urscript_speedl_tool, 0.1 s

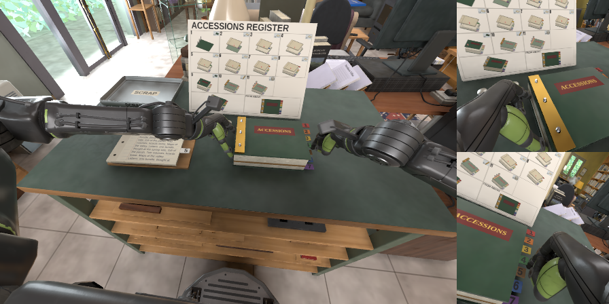R 255 395 363, -19 96 21, 24 -17 96, 0, tips 21 44 80, 17 49 125, 6 44 75, -10 40 66, -20 34 61. L 14 393 389, 61 79 -6, -8 -1 -100, 62, tips 11 7 124, 13 -96 126, 6 -44 71, -10 -41 62, -21 -40 57. Base. Head 7 49. Camera 429, 0 75 66, 100 0 0

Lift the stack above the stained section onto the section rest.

speedl(in_tool([0.000, 0.000, 0.000, 0.00, 0.00, 0.00]), a=5) # right
rq_move(255) # right
set_thumb([0.000, 0.000, 0.000]) # right
set_index([0.000, 0.000, 0.000]) # right
set_middle([0.000, 0.000, 0.000]) # right
set_ring([0.000, 0.000, 0.000]) # right
set_little([0.000, 0.000, 0.000]) # right
speedl(in_tool([0.006, -0.002, 0.003, 0.00, 0.00, 0.00]), a=5) # left
rq_move(94) # left
set_thumb([0.000, 0.000, 0.000]) # left
set_index([0.000, 0.000, 0.000]) # left
set_middle([0.000, 0.000, 0.000]) # left
set_ring([0.000, 0.000, 0.000]) # left
set_little([0.000, 0.000, 0.000]) # left
set_base([0.000, 0.000, 0.00])
set_head([0.00, 0.00])
